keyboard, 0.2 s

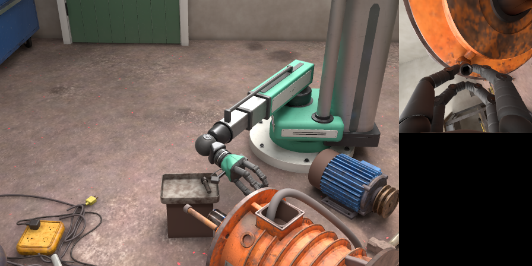R 180 885 1156, 67 18 -72, 6 95 29, 17, tips 19 -15 146, 18 18 147, -18 4 143, -18 -6 143. Camera 1184, 0 51 86, 100 1 0

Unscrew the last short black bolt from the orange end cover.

> a1 f7 w1 k14 q5 j17 x15
